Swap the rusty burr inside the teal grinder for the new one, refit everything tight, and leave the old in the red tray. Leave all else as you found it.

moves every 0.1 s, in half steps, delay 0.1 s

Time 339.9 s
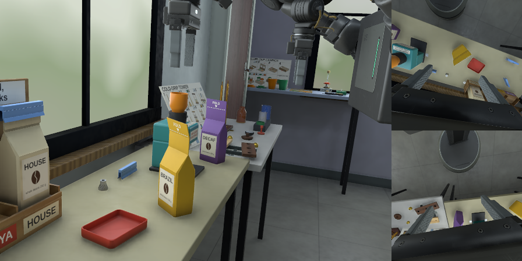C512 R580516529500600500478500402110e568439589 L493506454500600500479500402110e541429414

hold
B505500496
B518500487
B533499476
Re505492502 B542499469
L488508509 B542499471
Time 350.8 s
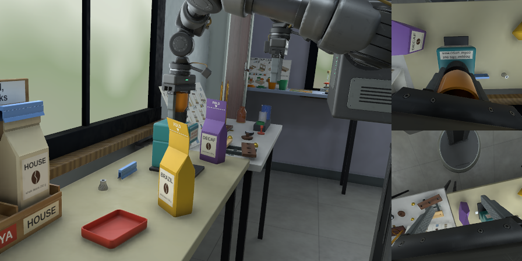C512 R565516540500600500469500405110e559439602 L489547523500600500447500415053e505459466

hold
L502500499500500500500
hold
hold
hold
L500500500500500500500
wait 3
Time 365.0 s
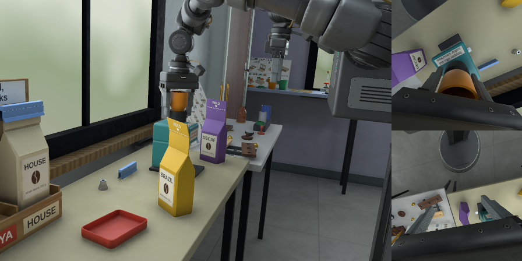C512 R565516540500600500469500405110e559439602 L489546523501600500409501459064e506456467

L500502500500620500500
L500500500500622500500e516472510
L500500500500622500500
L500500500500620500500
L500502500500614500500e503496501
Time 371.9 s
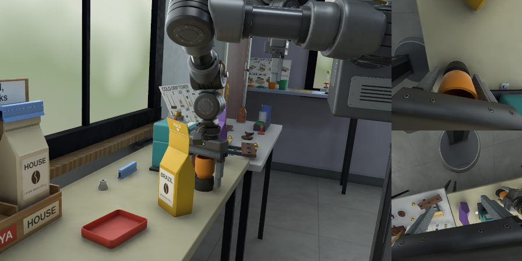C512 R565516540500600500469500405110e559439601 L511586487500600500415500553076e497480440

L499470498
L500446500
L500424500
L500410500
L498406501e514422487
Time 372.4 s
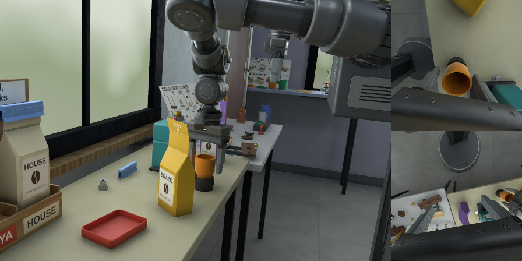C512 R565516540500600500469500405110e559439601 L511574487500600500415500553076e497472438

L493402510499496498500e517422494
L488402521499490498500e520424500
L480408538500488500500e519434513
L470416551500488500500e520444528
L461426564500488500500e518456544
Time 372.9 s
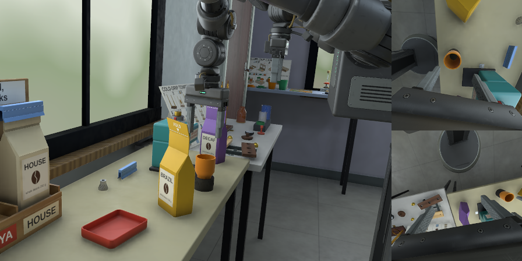C512 R565516540500600500469500405110e559439601 L508550492500600500412500548076e501454437

L458436572500488500500e518464553
L454446578500488500500
L450454582500488500480
L449468585500488500500
L451484584500488500500
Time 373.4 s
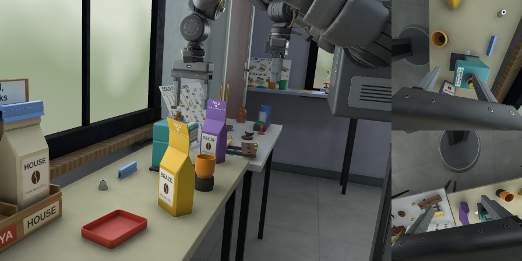C512 R565516540500600500469500405110e559439601 L497536510501600500408501539076e506445450

L459512569500488500500
L470536551501492502500
L483554525501494502500
L494560507501498502500
L499550498
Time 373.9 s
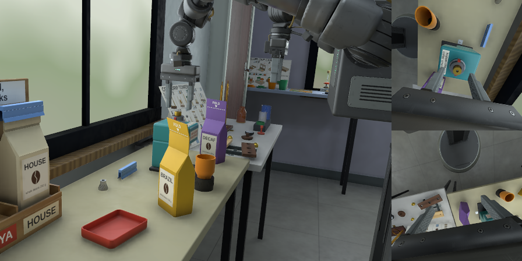C512 R565516540500600500469500405110e559439601 L489542523501600500405501531056e508451467

L501534497
L500518500e499506503
hold
hold
hold
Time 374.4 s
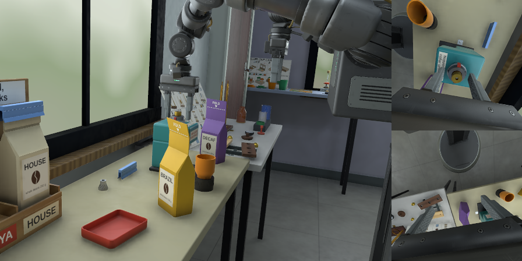C512 R565516540500600500469500405110e559439601 L489548523500600500405500532056e506456468

hold
L501498497
L501498497500500500460
L499498498500500500460
L499500498500500500460
L500500500500500500460
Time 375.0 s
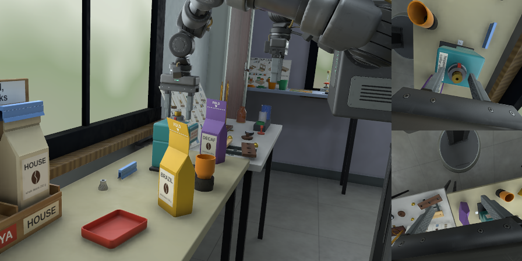C512 R565516540500600500469500405110e559439601 L489548523500600500405500532054e506456467

L500500500500500500461
hold
L502498499
L502482499
L500464500
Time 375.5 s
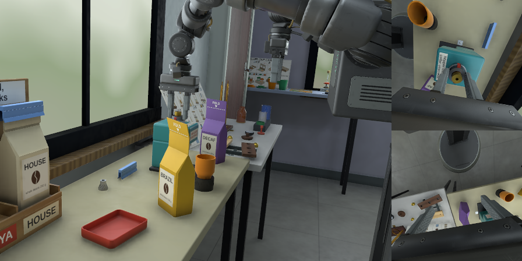C512 R565516540500600500469500405110e559439601 L489548523500600500405500532036e506456467

L500446500
L500438496
L494436481
L483446457
L470468430
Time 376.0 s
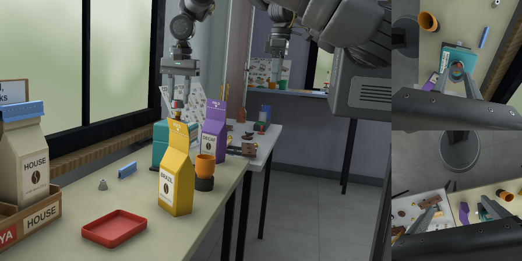C512 R565516540500600500469500405110e559439601 L488534521500600500405500532036e508448465

L463496409e485488423
L460530404e480508423
L464554411e477526429
L470576424e474546444
L474586437e477550454
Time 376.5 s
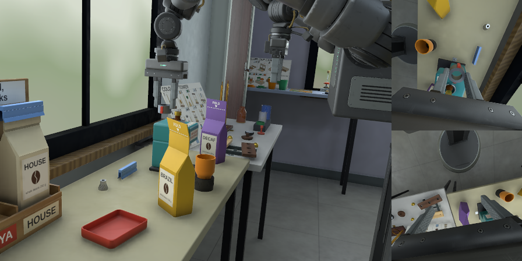C512 R565516540500600500469500405110e559439601 L480539499500600500405500532036e504447448

L479596450
L484600461
L489606470
L493608479
L496608486
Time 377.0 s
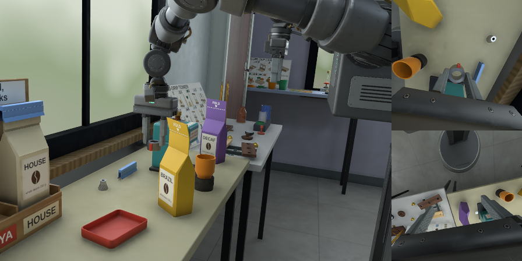C512 R565516540500600500469500405110e559439602 L475564489500600500405500532036e499462440

L497600493e489582501
L498580496
L499558498
L500534500
L503520501
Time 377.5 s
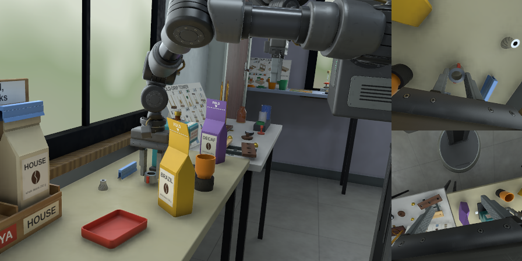C512 R565516540500600500469500405110e559439601 L474584487500600500405500532036e497480441

L503508501
hold
L500504500
hold
hold
Re520470500 L500500500
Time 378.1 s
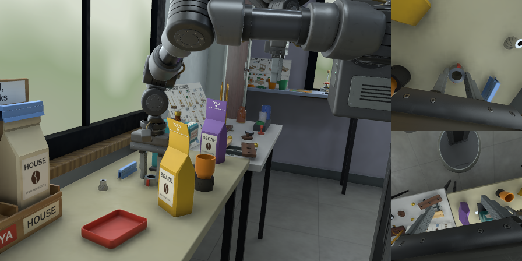C512 R565516540500600500469500405110e559439601 L475586487500600500405500532036e497482441

hold
hold
hold
hold
hold
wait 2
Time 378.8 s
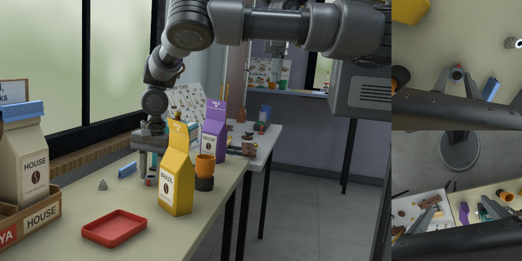C512 R565516540500600500469500405110e561435601 L475586487500600500405500532036e497482441

L500500500500500500520
hold
hold
hold
L500496500
L500482500
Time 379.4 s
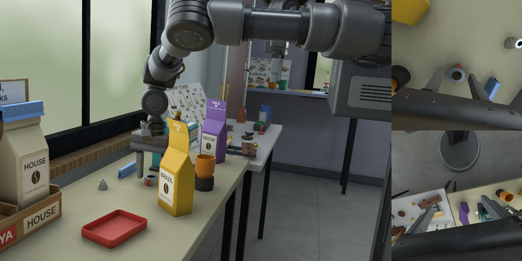C512 R565516540500600500469500405110e561435602 L475586487500600500405500532056e497482441

L500466500500510500500
L503452501500544500500
L503442503500580500500
L503436507500604500500e505448502
L503434512500612500500e507446501
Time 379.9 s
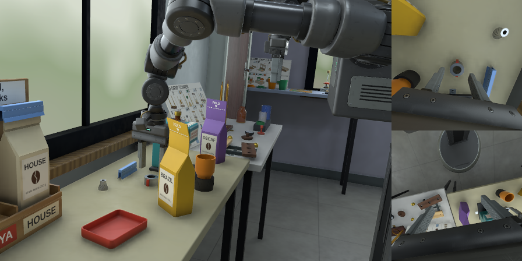C512 R565516540500600500469500405110e561435602 L475577487500600500417500556056e497474440

L506436513500614500500e507456506
L507436516500614500500e510450507
L510438522500614500500
L510438526500614500500e513450518
L513440529500614500500e514456520
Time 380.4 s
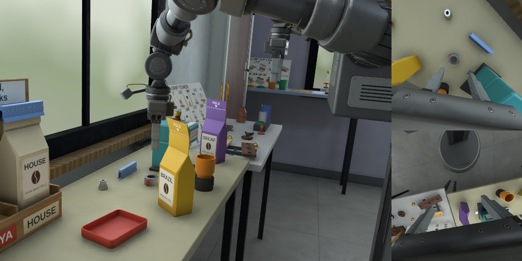C512 R565516540500600500469500405110e561435601 L476561491500600500499500600056e499461442

L512442532500614500500
L513444534500614500500
L515446537500614500500e518460529
L519448542500616500500e519464531
L520452544500614500480e522460538
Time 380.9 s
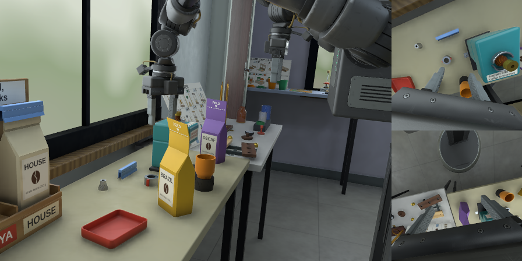C512 R565516540500600500469500405110e561436602 L479547499500600500583500556056e503450448

L519454546500614500500
L520458548500614500500e524468542
L521464552500614500500e523476545
L522472554500614500500
L522486558500614500500e522488554
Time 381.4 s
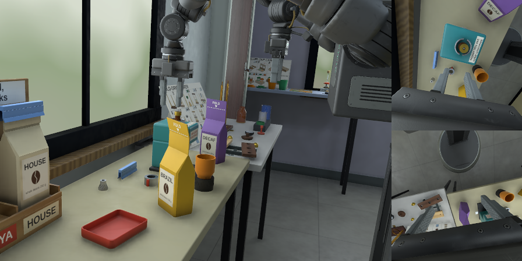C512 R565516540500600500469500405110e561436601 L484536511500600500592500462036e509441458

L523504555500612500500e517502552
L520528544500612500500
L510544526500598500500
L505550511500562500500
L501544502500524500500
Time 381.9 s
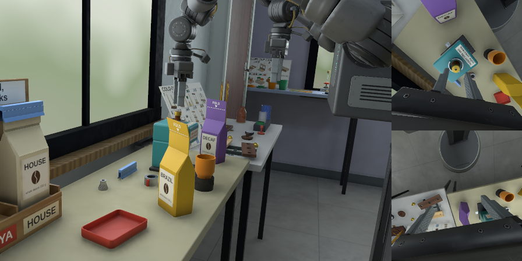C512 R565516540500600500469500405110e561435601 L489539523500600500523500403036e513441470

L501528497
L500510500
hold
hold
L500500500500500500464
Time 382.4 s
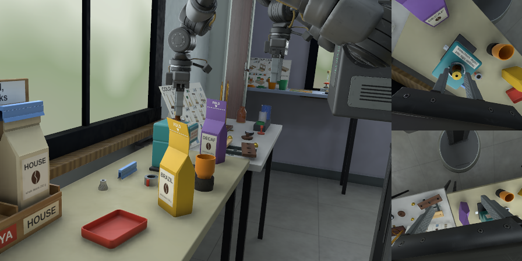C512 R565516540500600500469500405110e561435601 L489545523500600500513500401036e512444471

hold
hold
hold
hold
hold
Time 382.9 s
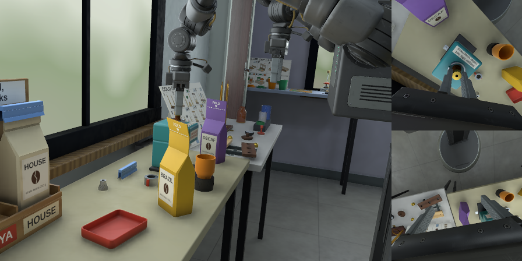C512 R565516540500600500469500405110e561435601 L489545523500600500513500401020e512444471

hold
L500498500500470500500
L500498500500426500500
L500498500500392500500
L502498499500380500500
L502498499500378500500
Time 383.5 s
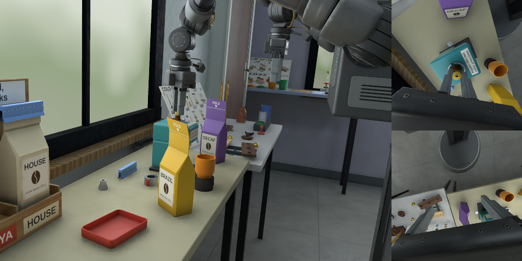C512 R565516540500600500469500405110e561435601 L489545523500600500561500420020e511447470

L502498499500380500500
L502496499500376500500
L502496499500376500500
L502496499500376500500
L502496499500378500500e491520495
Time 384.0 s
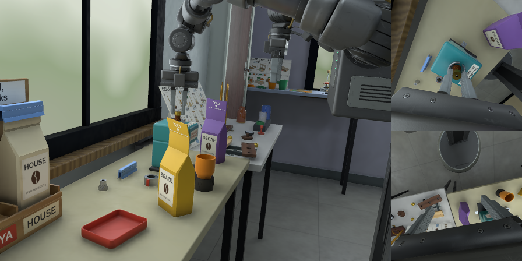C512 R565516540500600500469500405110e561435602 L489545523500600500599500513020e507454467

L502496499500380500500e497506499
L502496499500380500500e502494499
L502496499500378500500
L502496499500378500500e502496504
L503494501500378500500e503494501
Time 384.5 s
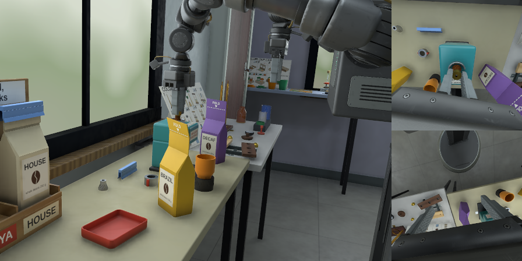C512 R565516540500600500469500405110e561435602 L489545523500600500539500592020e505456466

L503494501500378500500e503492503
L503494501500378500500e500500500
L503494501500378500500e501498502
L503494501500380500500e501496502
L503494501500380500500e501498502
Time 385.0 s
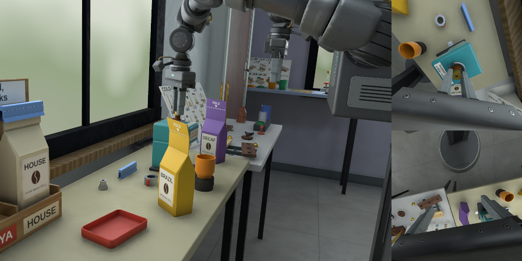C512 R565516540500600500469500405110e561435601 L489545523500600500440500580020e506456466

L503494501500378500500e503492503
L503494501500378500500
L503494501500378500500e501498502
L503492501500378500500e501498502
L503492501500378500500e503492503
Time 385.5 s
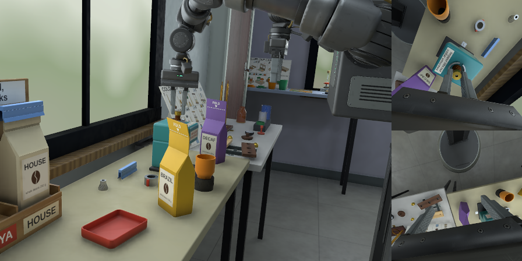C512 R565516540500600500469500405110e561435601 L489545523500600500401500488020e505456466

L503492501500378500500
L503492501500380500500e500500500
L501492502500378500500e500502500
L501492502500406500500e499502498
L501492502500450500500
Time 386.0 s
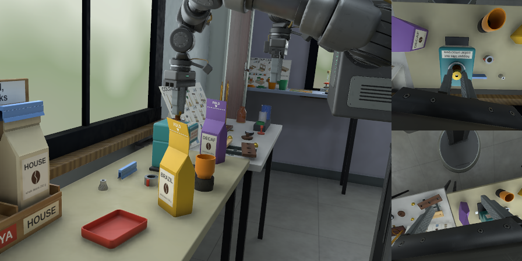C512 R565516540500600500469500405110e561435601 L489544523500600500459500409020e505457466

hold
hold
L503498501500500500500
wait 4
L500500500500500500500
hold
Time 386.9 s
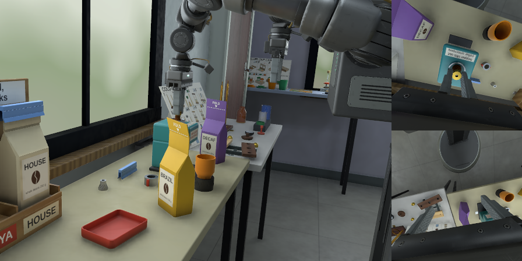C512 R565516540500600500469500405110e561435601 L489544523500600500471500404020e505458466

hold
hold
L500500500500500500510
L501500502500500500509
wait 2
L502498499500516500500
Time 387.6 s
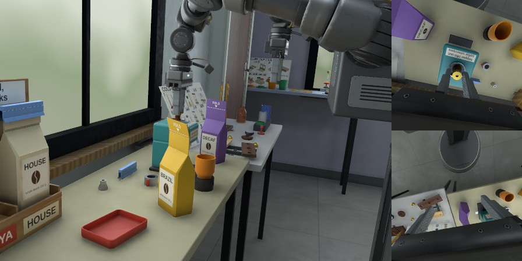C512 R565516540500600500469500405110e561435601 L489544523500600500472500404029e505458466

L501496497500558500500
L499492498500598500500
L500494500500618500500e513466505
L500498500500624500500
L500500500500624500500
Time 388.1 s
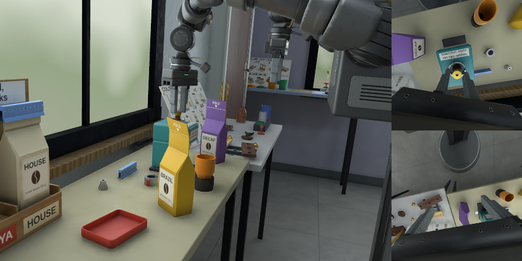C512 R565516540500600500469500405110e561435601 L489544523500600500426500433029e506454467

L500500500500622500500
L500500500500622500500e516472510
L500500500500622500500
L502498499500622500500
L502500499500620500500e507488506
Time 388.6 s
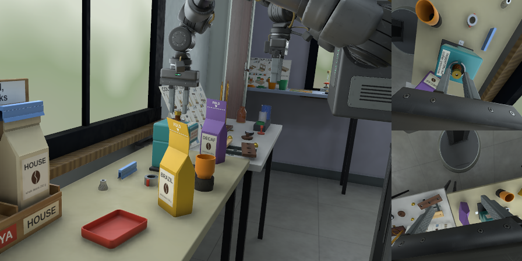C512 R565516540500600500469500405110e561436601 L489544523500600500405500532029e510448469

L500500500500620500500e500500500
L498500501500622500500
L498500501500622500500e500500500
L500500500500620500500e497504497
L502500499500620500500e497504497
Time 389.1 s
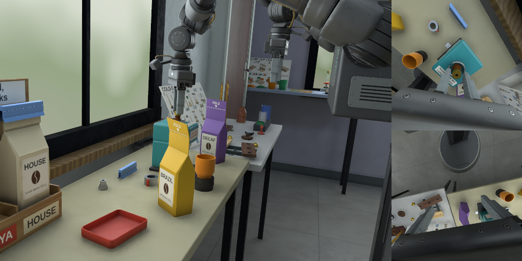C512 R565516540500600500469500405110e561435601 L489544523500600500480500598029e511446470

L499500498500622500500e500500500
L500500500500622500500e500500500
L500500500500622500500e500500500
L502502499500622500500e500500500
L500502500500622500500e499502498
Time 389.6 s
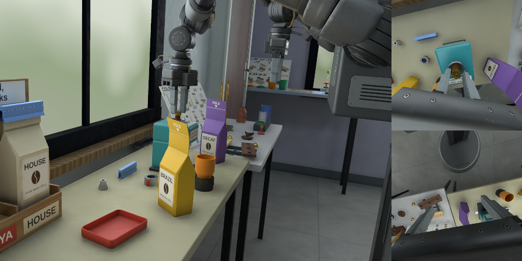C512 R565516540500600500469500405110e561435601 L489544523500600500574500567029e511446470

L500500500500622500500e500500500
L500500500500622500500e500500500
L500500500500622500500e500500500
L500500500500620500500e500500500
L500500500500622500500e500498500
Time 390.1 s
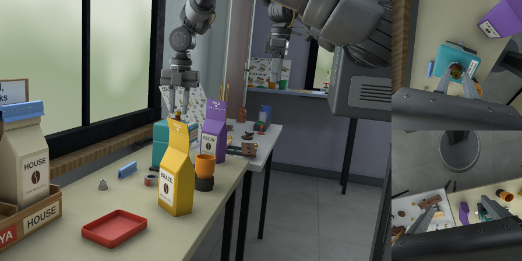C512 R565516540500600500469500405110e561435601 L489544523500600500595500470029e511446470

L500500500500622500500e499500498
L500500500499622498500
L502500499499610498500
L500498500500568500500
hold
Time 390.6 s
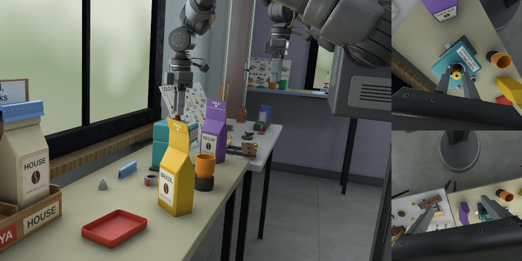C512 R565516540500600500469500405110e561435601 L489544523500600500524500403029e512445471

hold
L502500499500500500471
hold
L500500500
hold
